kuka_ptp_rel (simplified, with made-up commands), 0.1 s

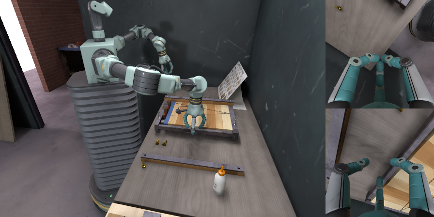R joints 94 65 -111 97 -116 87 121, 462 -428 115, -2 -1 -100, 43 90 -1, 56, tips 0 -36 147, 31 18 147, -31 18 147. L joints 111 46 -115 121 -121 83 -91, 479 211 219, 25 -1 -97, -77 -60 -19, 6, tips 0 12 145, 10 -4 144, -8 -4 144. Torso joints 431. Base. Camera 156 -1166 663, 17 86 -48, 98 -21 -3

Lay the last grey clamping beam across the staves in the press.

R: PTP_REL {A1 -0.66, A2 2.48, A3 -0.53, A4 -1.15, A5 0.62, A6 -1.69, A7 -2.96}
R: GRIP(55.8)
L: GRIP(0.0)
L: SET_thumb({thumb_x 0.0, thumb_y -8.5, thumb_z -5.0})
L: SET_index({index_x -10.7, index_y 5.6, index_z -7.6})
L: SET_middle({middle_x 10.4, middle_y 5.7, middle_z -7.7})
